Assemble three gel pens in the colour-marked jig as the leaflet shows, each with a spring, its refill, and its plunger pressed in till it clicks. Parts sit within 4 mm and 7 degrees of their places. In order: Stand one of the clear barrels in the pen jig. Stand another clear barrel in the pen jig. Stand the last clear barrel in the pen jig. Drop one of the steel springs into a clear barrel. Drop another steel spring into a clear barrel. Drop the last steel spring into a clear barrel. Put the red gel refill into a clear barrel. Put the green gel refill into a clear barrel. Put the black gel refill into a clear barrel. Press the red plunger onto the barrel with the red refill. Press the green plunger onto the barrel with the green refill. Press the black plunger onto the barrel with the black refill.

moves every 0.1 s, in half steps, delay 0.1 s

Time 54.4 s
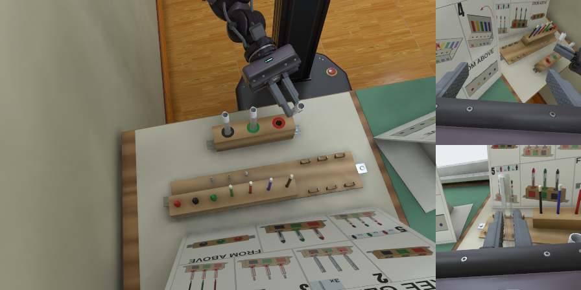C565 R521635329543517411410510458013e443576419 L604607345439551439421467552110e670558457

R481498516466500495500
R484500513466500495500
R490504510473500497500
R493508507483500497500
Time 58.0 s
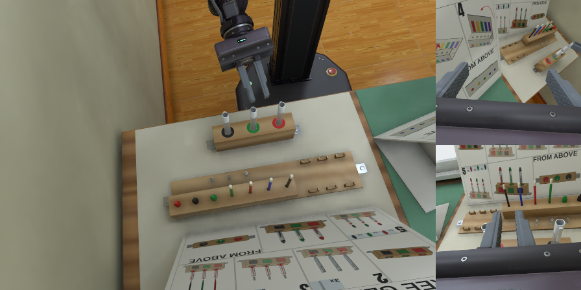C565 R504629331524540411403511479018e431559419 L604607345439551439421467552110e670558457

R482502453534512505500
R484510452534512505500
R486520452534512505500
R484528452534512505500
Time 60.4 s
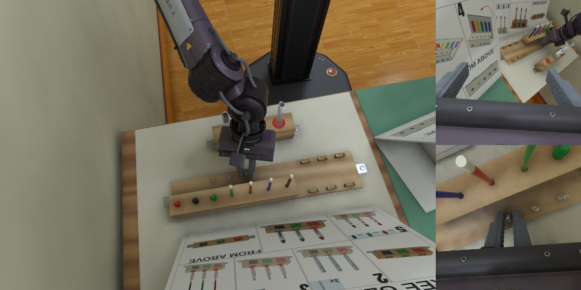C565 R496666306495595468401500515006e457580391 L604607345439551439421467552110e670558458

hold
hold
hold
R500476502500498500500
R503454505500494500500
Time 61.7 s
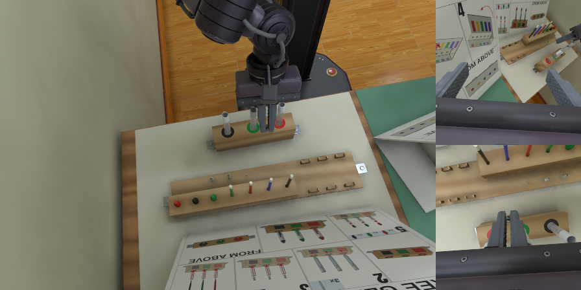C565 R511636325503595467400500491005e451578395 L604607345439551439421467552110e670558458

R532476545502480500500e487474476
R518500527502484500500e490484490
R509504513502492500500
hold
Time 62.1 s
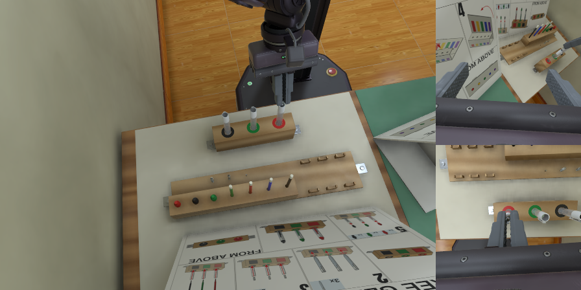C565 R517632333506595469402500479005e449574392 L605607345439551439421467552110e670558458

R500500502500498500500
hold
hold
R497510505498502500500e488490502
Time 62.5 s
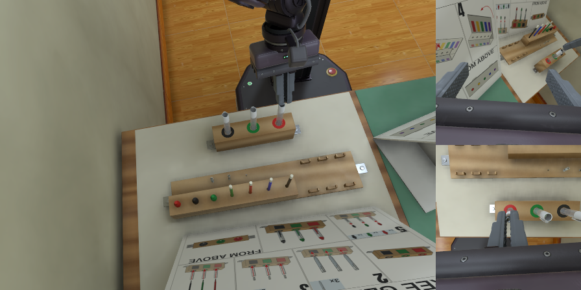C565 R517632333507595469403500478005e449574392 L604607345439551439421467552110e670558458

R495520505498502498513e482482504
R496514503498500498500e486486501
R498504502
hold
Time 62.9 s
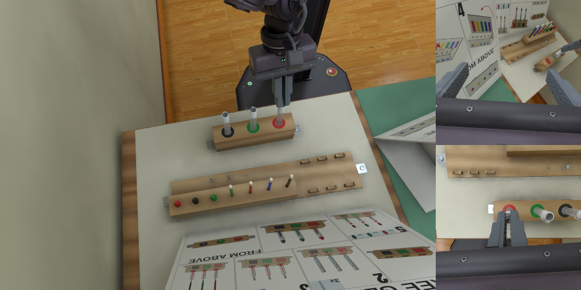C565 R517635333507595468402500478005e446571393 L604607345439551439421467552110e670558458

hold
hold
hold
hold
R488488490500506500500
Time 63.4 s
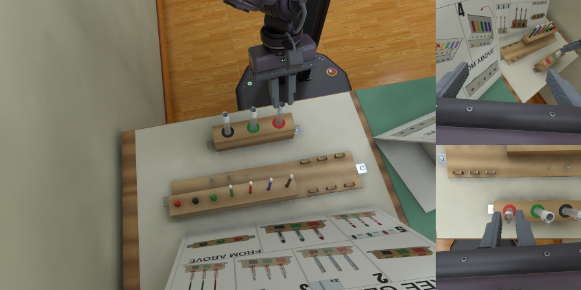C565 R517635333507595468402500478018e446571393 L604607345439551439421467552110e670558458

R473482477502514500500e498484480
R457500462502516500500e488474482
R442524447500516500500
R435542442500514500500
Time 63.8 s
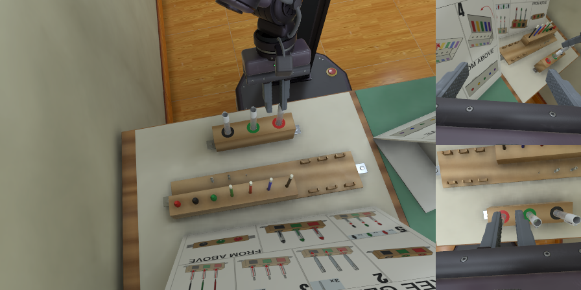C565 R510635327504595468401500488018e444567390 L605607345439551439421467552110e670558458

R437550443502512500500
R440554447502512500500
R444558448500512500500
R447560452498514500500
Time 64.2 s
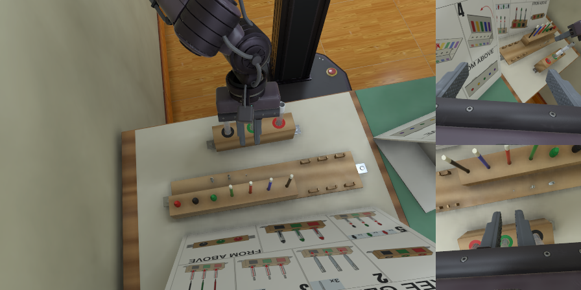C565 R496647314501595470400500498018e444568389 L604607345439551439421467552110e670558458

R452558457500514500500
R465550470500512500500
R481538486500510500500
R493518495500506500500
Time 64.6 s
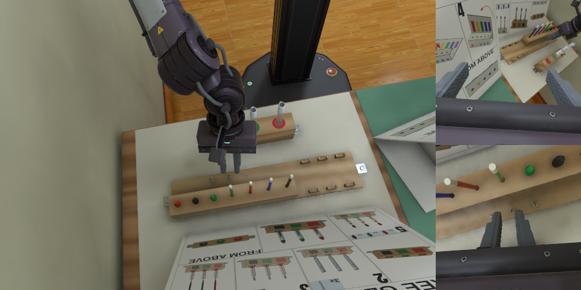C565 R487659305498596471400500508018e448570387 L604607345439551439421467551110e670557458

hold
hold
hold
R498510500498500500500
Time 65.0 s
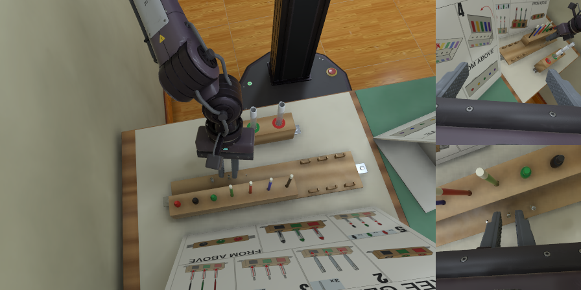C565 R487660305497596471400500509018e449570387 L604607345439551439421467552110e670557458

R498522500
R500526502
R500520502500500500482
R500512502
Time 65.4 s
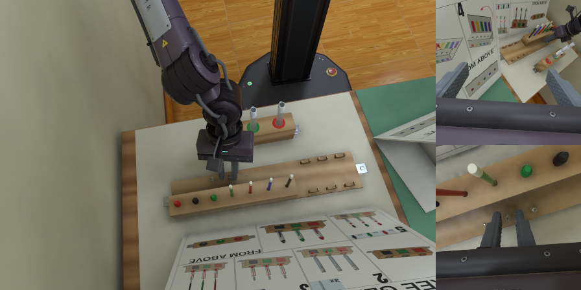C565 R486665304497595470400500509018e450572387 L604607345439551439421467551110e670558458

hold
R500500502
hold
hold
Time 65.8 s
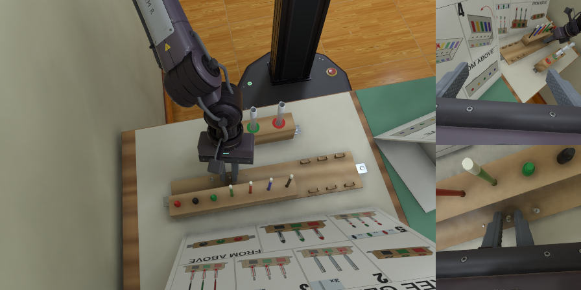C565 R487666304497595470400500509006e450572387 L604607345439551439421467552110e670557458

hold
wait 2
R500478502
R501456506
R510438520498496500500
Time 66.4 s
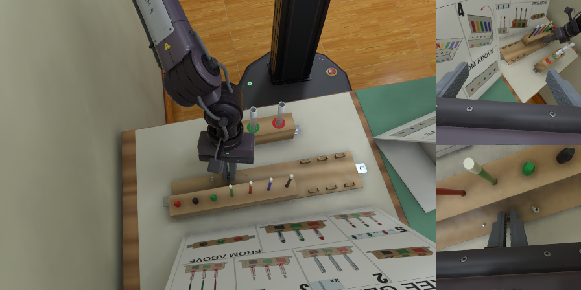C565 R487663304497595470400500509005e449571387 L604607345439551439421467552110e670557458

R519430535498492500500
R524428546500492500500
R529428553502494500500
R532432559502494500500
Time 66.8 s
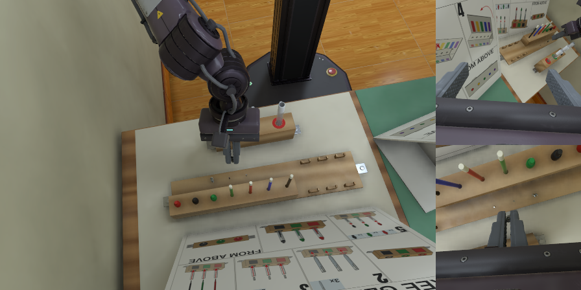C565 R491648313499595469400500504005e442566391 L604607345439551439421467552110e670558458

R533436561500494500500
R533442561500494500500
R532452559500494500500
R526472546500492500500
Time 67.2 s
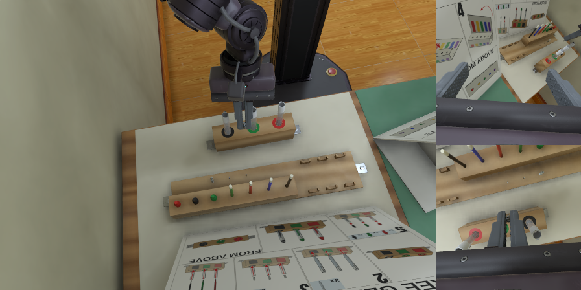C565 R499634326500595468400500499005e439562394 L604607345439551439421467552110e670558458

R517492531502492500500
R510502518502496500500
hold
hold
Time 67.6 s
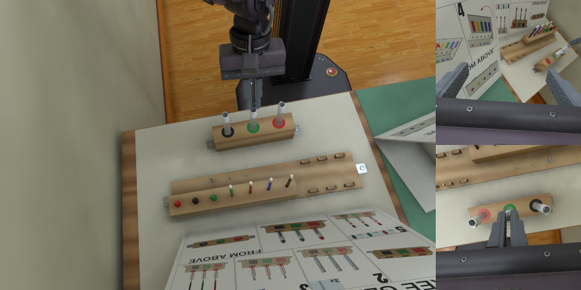C565 R502632331502595469400500495005e438562394 L604607345439551439421467552110e670558457

hold
R498510500
R498520498498500500513
R498516500
